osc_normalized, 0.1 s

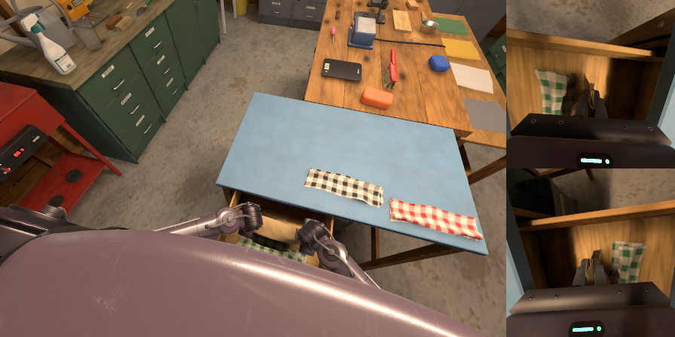R 342 -129 823, 22 -12 -97, -97 0 -22, 10. L 345 102 822, 22 12 -97, 98 0 22, 8. Base. Camera 119 18 1617, 50 14 -86, 27 -96 0

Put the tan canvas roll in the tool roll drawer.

[0.000, 0.002, -0.027, 0.000, 0.000, 0.000, 0.90, -0.002, 0.003, -0.030, 0.000, 0.000, 0.000, 0.90, 0.000, 0.000, 0.000]
